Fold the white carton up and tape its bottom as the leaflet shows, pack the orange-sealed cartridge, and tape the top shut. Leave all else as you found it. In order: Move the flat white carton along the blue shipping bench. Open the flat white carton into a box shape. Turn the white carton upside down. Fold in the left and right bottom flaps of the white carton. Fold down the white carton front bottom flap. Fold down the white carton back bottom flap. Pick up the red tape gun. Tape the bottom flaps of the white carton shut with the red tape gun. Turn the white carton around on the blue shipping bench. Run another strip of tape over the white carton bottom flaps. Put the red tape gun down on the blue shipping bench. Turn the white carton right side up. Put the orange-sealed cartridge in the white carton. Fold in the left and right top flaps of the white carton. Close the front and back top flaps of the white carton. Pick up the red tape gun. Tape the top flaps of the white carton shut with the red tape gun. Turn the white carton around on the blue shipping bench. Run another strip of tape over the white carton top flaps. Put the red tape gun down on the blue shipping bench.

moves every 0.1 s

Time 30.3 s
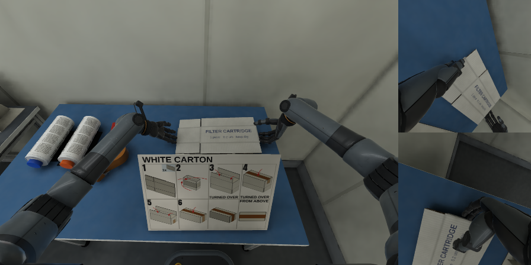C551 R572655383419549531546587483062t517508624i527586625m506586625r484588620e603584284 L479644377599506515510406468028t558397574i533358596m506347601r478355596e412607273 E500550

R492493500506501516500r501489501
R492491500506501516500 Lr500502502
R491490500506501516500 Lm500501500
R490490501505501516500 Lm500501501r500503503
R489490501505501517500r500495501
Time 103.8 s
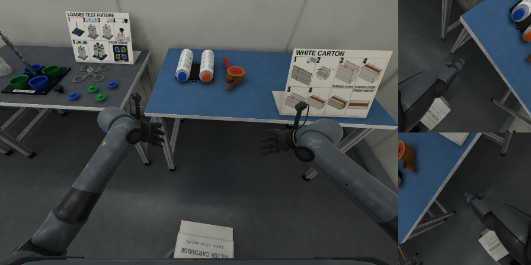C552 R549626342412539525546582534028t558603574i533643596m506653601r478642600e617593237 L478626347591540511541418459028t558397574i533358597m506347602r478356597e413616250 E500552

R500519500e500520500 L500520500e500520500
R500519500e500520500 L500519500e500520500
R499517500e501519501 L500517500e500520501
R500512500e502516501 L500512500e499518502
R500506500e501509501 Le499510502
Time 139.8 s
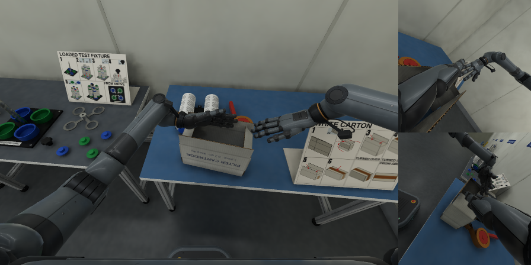C552 R575627340503600499403503523028t558603574i533643596m506653601r478644597e626547259 L518616340560503420420496440026t558397574i533360600m506350606r478359601e430606284 E500552

R500502498500501500500 L501500501500501500500
R496511487500508500500 L506500501500508500500
R492520477500514500500 L511499501500514500500
R492522480500511500500 L510499500500512500500
R492520489500506500500 L506499499500507500500
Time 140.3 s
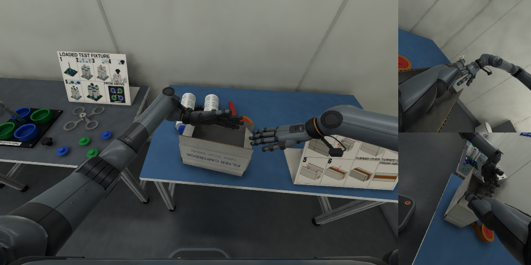C552 R572635333503600498408503538028t558603574i533643596m506653601r478644597e627545254 L521616340546503411412496454026t558397574i533360600m506350606r478358601e437600292 E500552

R490516496 L502500500
R488513501500501500500 L499502501
R488513503 L500505500
R490514502 L502510499
R493512501 L505514499
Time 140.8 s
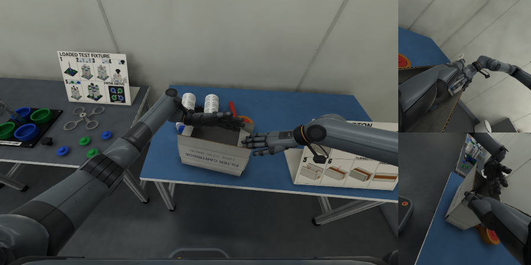C552 R566642333502600498408503540029t558603574i533643596m506654600r478644597e627551257 L522619340545503411411496455026t558397574i533360600m506350606r478358601e440600293 E500552

R497510500m500499502 L507515498
R498508500 L508515498
R498506500m500498503 L508515498
R499504500m500498502 L506516498
R499503500m500499502 L504517499500500499500
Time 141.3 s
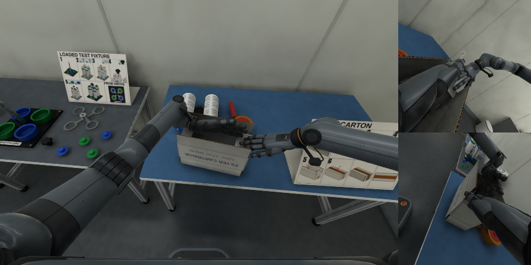C552 R565645333502600499408502540029t558603574i533643596m506655599r478644597e626554258 L526627339545503411411496455026t558397574i533359600m506350606r478358601e446599295 E500552

R500503500m500498502 L502518500499500497500
R500503500m500497504 L502517500499500496500
Rm500495505 L501510500
Rm500497504 L500506498r500497496
Rm500496504 L500506499r500497495
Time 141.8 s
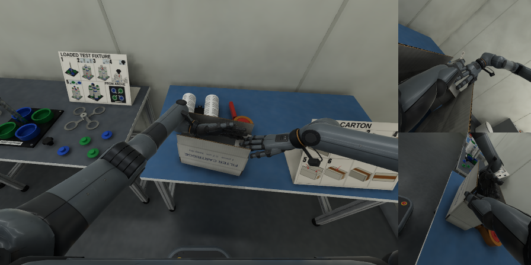C552 R565645334502600499408502540029t558603574i533643596m506654601r478644597e627554260 L527631340545502411411500455026t558397574i533359599m506350606r478358601e455593299 E500552

Lr500497495
Lr500496494
R502499502 Lr500496494
R506481500 Lr500496493
R510463498 Lr500497493
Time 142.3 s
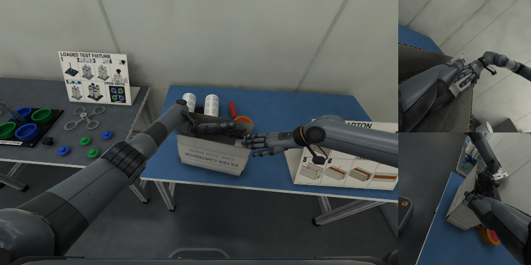C552 R566642333503600499408503540027t558603574i533643596m506651604r478644597e627551258 L527631340545502411411501455026t558397574i533359599m506350605r478357600e455593299 E500552

R506460496501503501500m500501499 Lm500497496
R499468494502507502500m500502498 Lr500498494
R490484491503512503500 Lr500496493
R483497489504515504500m500502498 Lr500498497
R480502490505514504500m500501499
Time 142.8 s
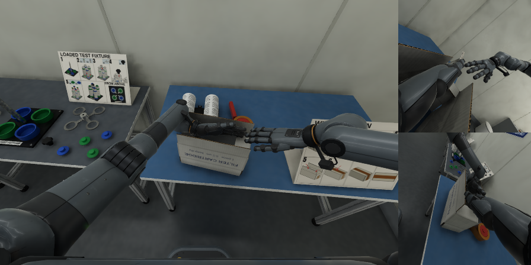C552 R563628327498600505418496557028t558603574i533643596m506653602r478644597e628537249 L527631340545502411411501455026t558397574i533359599m506350605r478354592e455593299 E500552

R481503493504511504500 Lr500500501
R482504494503510504500
R482505494503510503500 Lr500500502
R481505494504510503500e504523492
R476507493505513505500e505541486 Lr500501502
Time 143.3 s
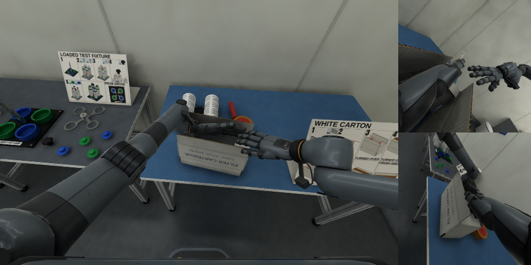C552 R551630322494599512432487572028t558603574i533643596m506653601r478644597e629543245 L527631340545502411411501455026t558397574i533359599m506350605r478354594e455593299 E500552

R471508491506516506500 Lr500501502
R466508492507519506500 Lr500501502
R463508493508521506500 Lr500502503
R464508495507519505500 Lr500501502
R469509496506516504500e464570478 Lr500501502
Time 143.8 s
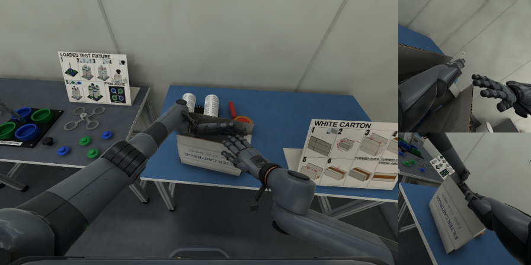C552 R532633318490595528464470588028t558603574i533643596m506653601r478644597e622584233 L527632340545502411411501455026t558397574i533359599m506350605r478354595e456593300 E500552

R476511498504511503500e468549482 Lr500502503
R484513499503507502500e476531488
R492514501502504501500 Lr500501501
R498515501
R500516501 Lr500501501
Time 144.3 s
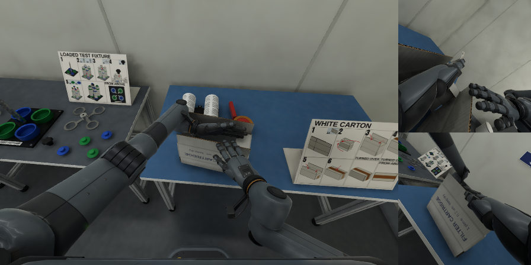C552 R526639317491594534474465590029t558603574i533643596m506655599r478644597e611600226 L527631340545502411411501455026t558397574i533359599m506350605r478355597e455593299 E500552

R501517501 Lr500502502
R501515501
Rm500496505
Rm500494508
Rm500493510r501496505
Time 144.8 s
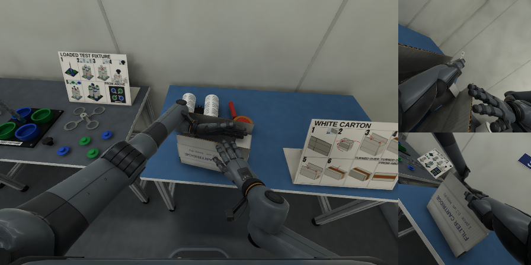C552 R526642317490593536474462589031t558603574i533643596m506659594r478648593e609601224 L527631340545502411411501455026t558397574i533359599m506350605r478357598e455593300 E500552

Rm500492511r501495506 Lr500500499
R502508505m500491511
R503508510m500489513r501494507
R505509514495500500500m500489513 Lr500499499
R506509516m500489512r501495506 Lr500498499
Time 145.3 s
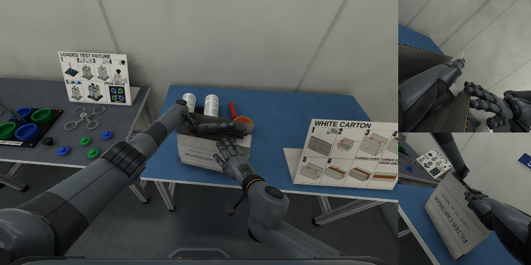C552 R527642321490592537474462589030t558603574i533643596m506656598r478645596e609602226 L527631340545502411411501455026t558397574i533359599m506350605r478357597e456593300 E500552

R506510517m500490511r501495506
R506512517m500489511
R506513517m500490510 Lr500501501
R506514518m500490510 Li500498497
R507515517e502500517
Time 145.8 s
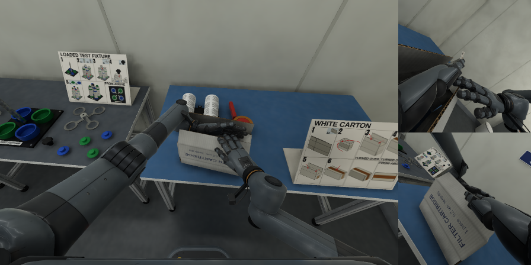C552 R529644328490592537473462588027t558603574i533642596m506652602r478642599e609603231 L527631340545502411411501455026t558397574i533359599m506350605r478356597e455593300 E500552

R506515516r500498502e501500516
R505514513e500500512
Rr500499501
Ri500500501m500493508r500501500
R500502504498501500500 L504506507500497502500
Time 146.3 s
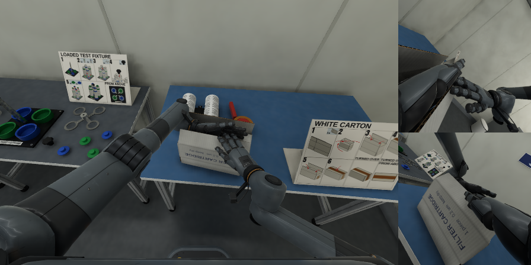C552 R529645330488591540472458586028t558603574i533644596m506651603r478643599e609603231 L525629338540499408408504460027t558397574i533359599m506349604r478356597e459589302 E500552

Lm500498497
Ri500500499m500494506r500497502 Lm500500499
Ri500500499m500495505r500497503 Lm500500499
R501505502496500499500m500496505r500498501 Lm500500499
Ri500499501m500497504r500504496 L497498502500500500500m500496495
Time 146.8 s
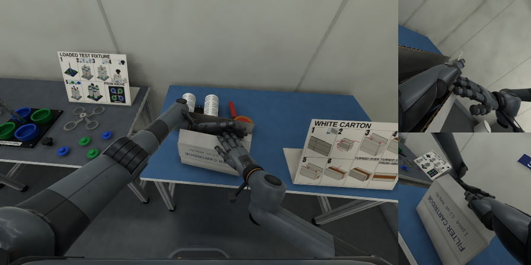C552 R528644330488591540472458586028t558603574i533644595m506652603r479640601e608603230 L526630340543501410410502457025t558397574i533359599m506353608r478356597e457591300 E500552

R502505502i500499502r500502497 L495495503
Rm500492508r500503496 L495494503
R501505501i500498502 L496496501m500496495
Ri500499501 L498499500
R501506501i500499501m500495505
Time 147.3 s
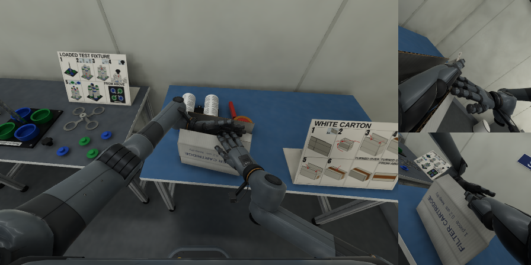C552 R528644330488591540472458586027t558603574i533643596m506650605r478644597e608603230 L524628340542501409409502458026t558397574i533359599m506351606r478356597e452595298 E500552

Ri500499502m500496504
Rm500496503
R501506500496501499500m500497503 L500500501
R501508499494502498500m500498502
R502509499492503498500
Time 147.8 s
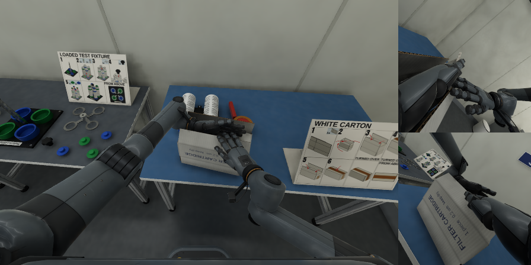C552 R528644329488592538473460588029t558603574i534645594m506653601r478644597e608603230 L523627340542501409409502458026t558397574i533359599m506351606r478356597e452595298 E500552

R502511498491503498500m500497503
R503511499492503497500 L496497504500499502500
R503511500i499496504 L491489509500497504500
R503511501493502498500m500495506r500499502 L485481512500496505500
R503511502i499495506 L479474511500498505500
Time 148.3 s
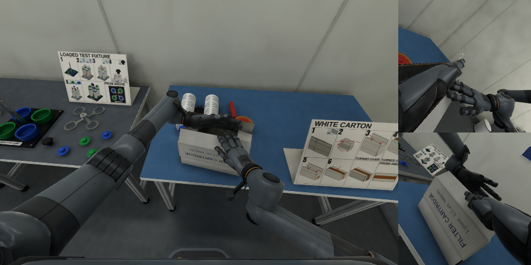C552 R528645329490593535475464590031t558603574i534646592m506655598r478645596e608604232 L519621343544503410410498456026t558397574i533359599m506351606r478356597e445597297 E500552

R504513504i499494506 L477469510500499505500
R505514505i499494507m500494507r500499501 L476467510500500505500
R505515506i499493507m500494507 L477468509500500504500
R505516506i499493507m500494508r500499501 L480472508501500503500
R505517506i499494506m500494507 L482476507501500502500
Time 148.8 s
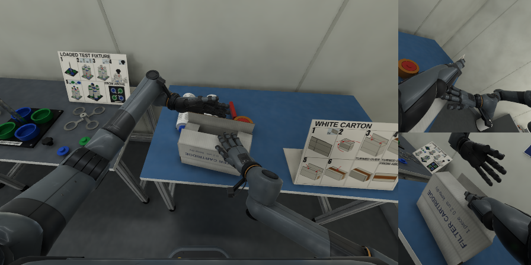C552 R529648332491594534475465590029t558603574i534644595m506654601r478644597e608604234 L506604347544508411411491455026t558397574i533359599m506350606r478356597e432595296 E500552

R506518506i499494505 L485478505500500502500
R506520505m500493507r500501499 L489479504500500503500e487491503
R505520504i500497501m500496504 L493480503501500503500
R504520503m500497503 L497481502501500504500
R504521503i499495504m500498502 L499482501501500504500
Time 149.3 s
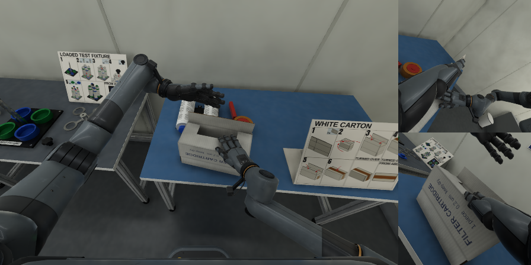C552 R530655335491594533474465590029t558603574i534645591m506651603r478644597e605606235 L501593348544512411412486455026t558397574i533359599m506350606r478356597e426591297 E500552

R504521502i499495505m500498502 L500487501501500503500
Rt499500500i499494507 L499495502
Rm500498503 L499501504499500501500
Rt499500501i499494509
Rt500500501i499493509m500497503
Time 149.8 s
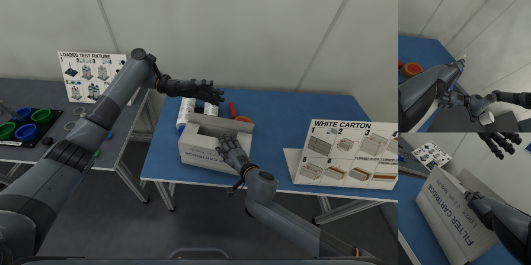C552 R530656336489593535475463589030t558603573i534646591m506654600r478644597e604608234 L501591348543514411412484455026t558397574i533359599m506350606r478356597e425590298 E500552

Ri499493510m500498503
Rt499500501i499492510
Rt500499501m500496504 L502502505
Ri499490511m500497503
Ri499490512
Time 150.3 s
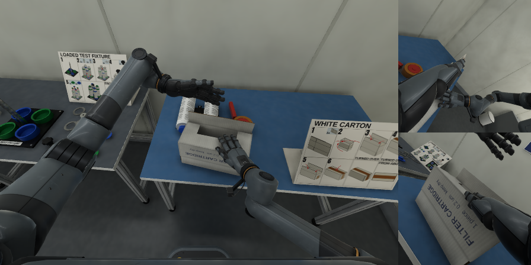C552 R530656336488593536475463589029t558603574i534646592m506653601r478644597e604608234 L501591349543514411412484455026t558397574i533359599m506350606r478356597e425590299 E500552

Rt499500502i498489512m500497503
Rt502499502i498489513
Rt501499502
R504507498t500499501i498489512e507494511 L501502504
R503488494i498487513m500498502e514488512
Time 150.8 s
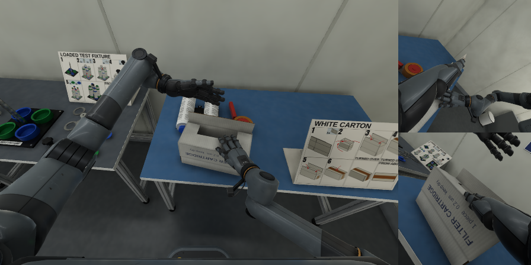C552 R530655334489593534475464590028t558603575i534644594m506651603r478644597e605607233 L501591349543514411412484455026t558397574i533359599m506350606r478356597e425590298 E500552

R501470491t502499500i498487513e516485511
R498459486t501500499m500501499e515485507
R500463488498501498500t500501499m500503497e512487505
R506473499500502499500i499496504e510489506 L500499498
R514484515501502500500i500504497e507492507
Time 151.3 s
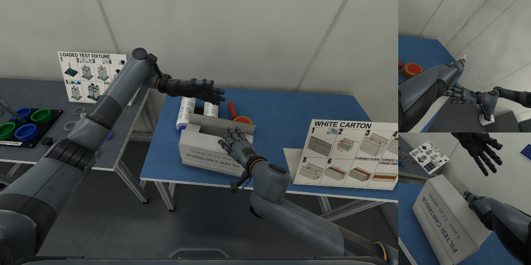C552 R532637331492594532477467591023t559603574i532632607m506652602r478644597e611600236 L501591349543514411412484455026t558397574i533359599m506350606r478356597e425589298 E500552

R523495528502503500500i501508493e505494508
R528501535503504500500t501500500i501510490e503496509 L500501501
R529502536504505501500i501506494e502497509
R522501527503504501500i500503496e501499507 Lm500497496
R510500512t498501500
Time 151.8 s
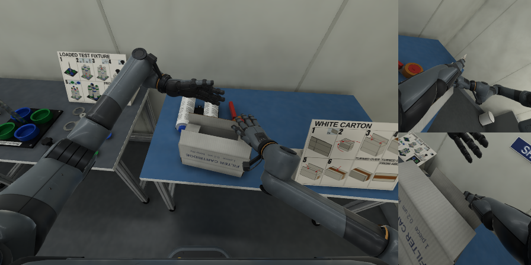C552 R545637347493593537484463591028t559603574i533642597m506653602r478644597e613598240 L501591348543514411412484455026t558397574i533359599m506350606r478356597e425589298 E500552

R502500502t499500500
hold
hold
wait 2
R500500499
hold
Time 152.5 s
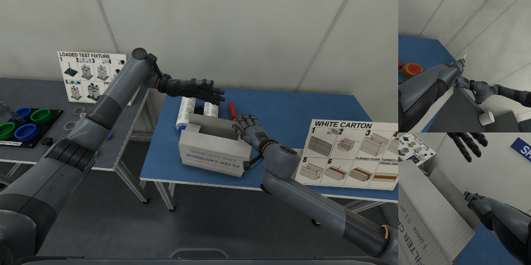C552 R545637347493593537484462591028t558603574i533642596m506653602r478644597e613598240 L501591348543514411412484455026t558397574i533359599m506350606r478356597e425589298 E500552

hold
hold
R502505498502500500500
R503511495504499501500
R501513496
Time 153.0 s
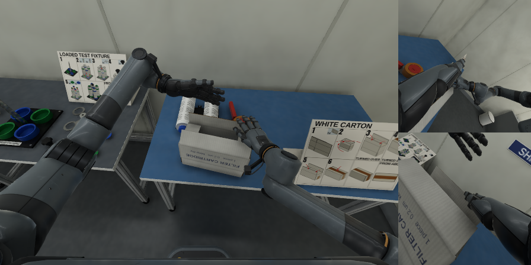C552 R546640346492591540483459590028t558603574i533643596m506653602r478645597e612599237 L501591348543514411412484455026t558397574i533359599m506350606r478356597e425589298 E500552

R500513498501500500500
R500514499
R500515499i500498503
R498513494i500497504 Li500499498
R497512488
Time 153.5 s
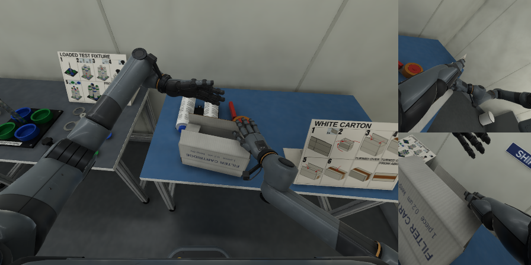C552 R545644345492590543484456588033t558603574i534648589m506656597r478647594e609603233 L501591349543514411412484455026t558397574i533359599m506350606r478356597e425590298 E500552

R496511484i499495507r500497503 Li500498497
R495511482i499494508r500496505 Li500497497
R496513482i499493509e502497492
R496515482i499492511m500495506 Li500497497
R497518483i499492511 Li500498497
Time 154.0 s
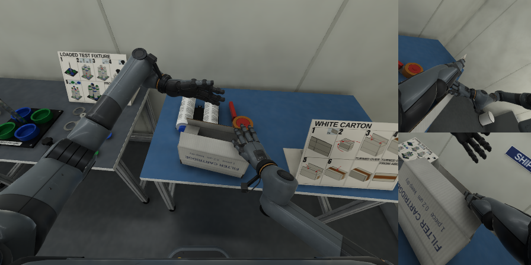C552 R543645337493589544483455588032t558603574i534645594m506658595r478649591e608603226 L501591349543514411412484455027t558397574i533357596m506350606r478356597e425590298 E500552

R497519485t499501500i499491510
R499518489t501500500i499490510m500494509
Rt501500500i499490510m500493509r501493509 L501501502i500499498
Ri499492508m500492510r501492509 Li500499498
Rm500490511r501492508 Li500499498
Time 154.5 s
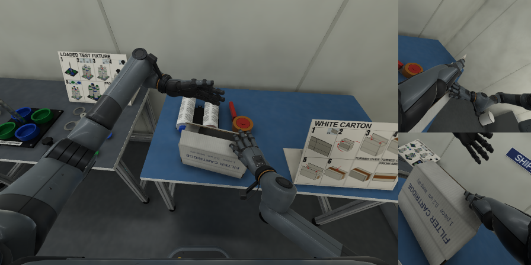C552 R542647334492589545483455587029t559603574i533642598m506655599r478645596e606604222 L501591349543514411412484455026t558397574i533359599m506350606r478356597e425590298 E500552

Rt501500500i499494506 Li500498497
R502515497m500491509r501494506
R501521494t499500500i499495505m500492509
R501526493i499495504r501496505
R502531493i499495505
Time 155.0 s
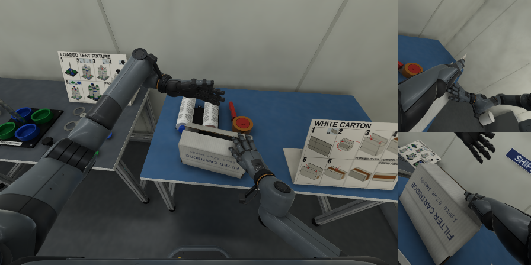C552 R541651332492589545482454587028t558603574i533642596m506654601r478643599e604605220 L502591349543514411412484455026t558397574i533360600m506350606r478356597e425590299 E500552

R502531496
R502529497r500497504
R502512498m500492508
R502485500t499501500i499494507m500492508r501495505e521486515
R502467501t500501500i499494507m500493507r501494506e528480519
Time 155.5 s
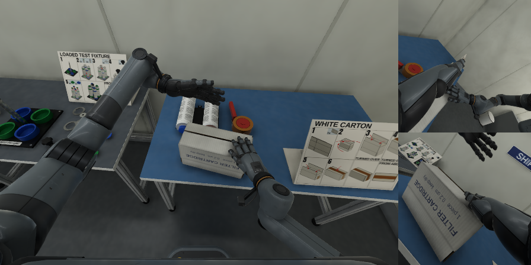C552 R541650330493590543483456588025t558603574i533640599m506650605r479640602e604605218 L502591349543514411412484455026t558397574i533360600m506350606r478356597e425590298 E500552

R502461500r500498501e525481517
R500471499t501500500m500496504r500503496
R499487499t499500500i500502498m500503497r499505494 L499499499
Ri501506494m500506494
Ri501506494m500507493r500503498
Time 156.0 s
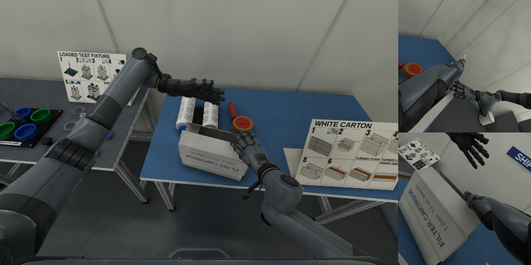C552 R541640330493591541483459590026t558603574i533641599m506650605r478643598e610600223 L501591349543514411412484455026t558397574i533360600m506350606r478356597e425589298 E500552

R500500500
hold
R499499499i500500499r500500499 L499502499503499501500
R495497497499499500500r500499500 L497509495513496504500m500497496
R492495495 L494516493522493507500
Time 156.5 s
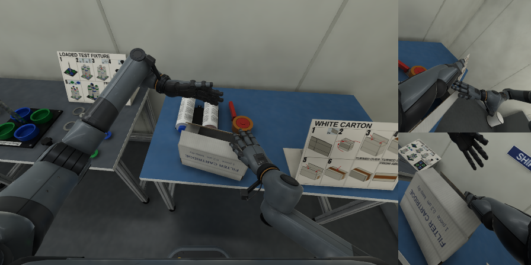C552 R540640329492591540483460590027t558603574i533641599m506653602r478642600e610599223 L501594347546527415415487449026t558397574i533360600m506350606r478356597e422590296 E500552

R491493494i500499500r500499500 L493518492525492509500
R491493494499500500500i500499500r500499500 L494519492526492509500
R492494495498499499500i500503496r500503496 L494521494526492509500
R493494495 L494523496526492509500
R492494495499500500500 L494524497525492509500
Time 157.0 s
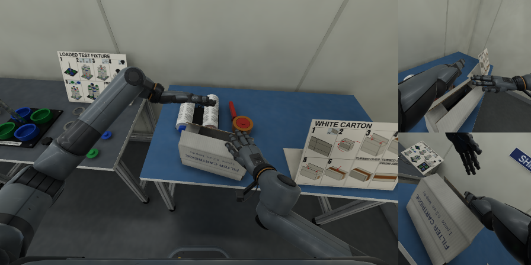C552 R536636326493592538482461590027t558603574i533640601m506653602r479641602e610600224 L497607346549570447425502434026t558397574i533360600m506350606r478356597e408595283 E500552

R492494495499500500500 L495524498525492509500
R492494495499499500500 L494525499525492509500
R491494494498499500500i500499500 L493525500525492508500
R491494494i500503496 L493526502526492508500
R492494495 L492527504526492509500
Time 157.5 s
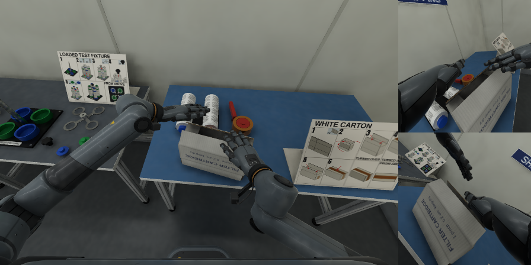C552 R531633323493593536481464591026t558603574i533639602m506653602r479641601e609602225 L493621348540591495434525429026t558397574i533360600m506350606r478356597e401601268 E500552

R492494495499499499500 L492526505525492509500
R492497495 L493527505524493509500
R494505497499500500500 L495529504518494507500
R496514498i500499500e498502500 L496530503512496504500
R499521499i500503496e498501497 L498529502506498502500
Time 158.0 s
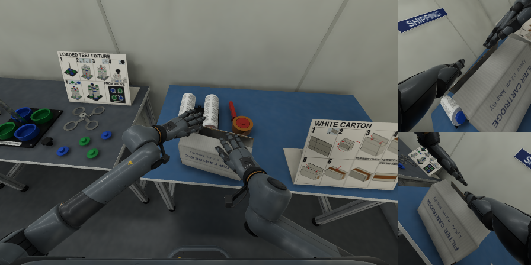C552 R528636321493594534480465592026t558603574i533639602m506653602r479641601e607603226 L490636352528591530438541433026t558397574i533359599m506350606r478356597e405610253 E500552

R501523500 L499526501
R501520501 L499521500
R500516502 L499517498
R501514504i500499500 L499513495
R503513506m500501498r500502496 L498513492i500499498
